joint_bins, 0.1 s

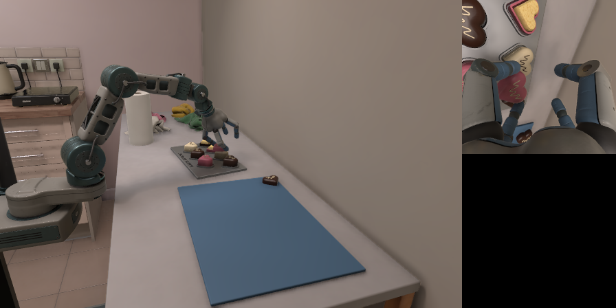R joints 5 -24 24 85 -4 36 44, 759 191 112, 52 24 -82, 82 -42 40, 85, tips 0 -56 157, 49 0 157, 0 48 157, -55 0 157. Torso joints 576. Base. Camera 394 -1010 517, 29 89 -35, 95 -30 1

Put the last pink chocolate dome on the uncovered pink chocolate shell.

114 130 137 116 147 132 138 129 128 128 128 128 128 128 128 128 128 128 128 129 128 128 128 128
